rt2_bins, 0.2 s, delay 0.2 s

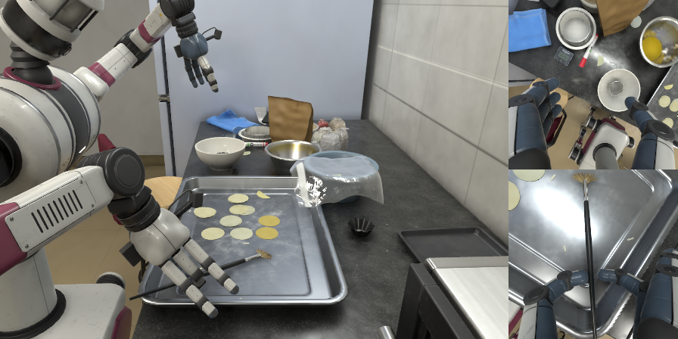R 514 -271 25, 42 12 -90, 59 -78 17, 13, tips 0 -16 129, 23 99 133, 0 15 131, -23 99 133. L 503 371 235, 29 13 -95, 40 -92 0, 99, tips 0 59 145, 23 -58 147, 0 -58 146, -23 -58 147. Camera 600 -813 460, 3 92 -40, 100 -4 0

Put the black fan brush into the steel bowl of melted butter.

0 128 128 128 128 128 128 253 128 130 128 128 128 128 128 126 128 128 128 128 128 128 128 128 128 128 53 128 128 128 128 128 128 128 128 128 128 128 128
